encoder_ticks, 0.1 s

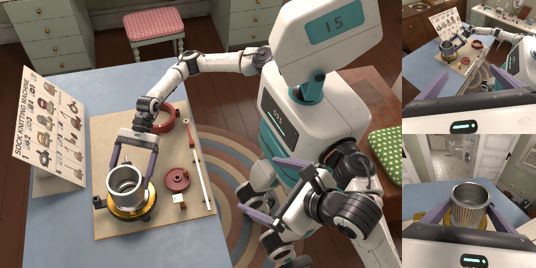R joints 62 45 -60 96 -96 39 -14, 625 -76 152, 54 70 -47, 79 -61 0, 110. L joints 91 71 -32 106 -46 97 4, 338 228 430, 22 -74 -64, -86 -45 22, 128. Torso joints 360. Base. Camera 612 559 1161, -22 -57 -79, -93 38 -2
2754,2559,1364,3135,953,2496,1889,110,3087,2852,1688,3258,1526,3157,2091,128,360,0,0,2048

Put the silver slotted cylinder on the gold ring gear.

2719,2566,1375,3137,976,2449,1845,100,3087,2854,1689,3260,1526,3156,2091,128,360,0,0,2048
